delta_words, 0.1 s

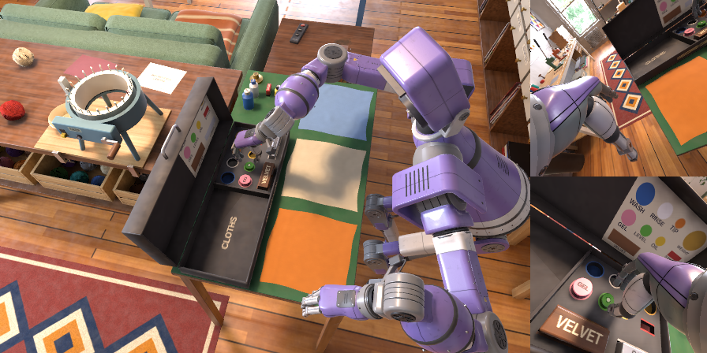R -100 1023 733, 0 100 0, -96 0 27, 37, tips 15 21 124, 24 73 126, 6 73 126, -10 40 66. L 117 888 218, 0 100 0, 98 0 -18, 96, tips 15 12 123, 21 -106 124, 4 -106 125, -13 -107 122. Base. Camera 1096, -4 84 54, 100 4 0

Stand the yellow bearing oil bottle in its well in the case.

R right 7 up 30 away 20 tipaway 0 open 1t500500500i500500500m500500500r500500500 L right 0 B500500500
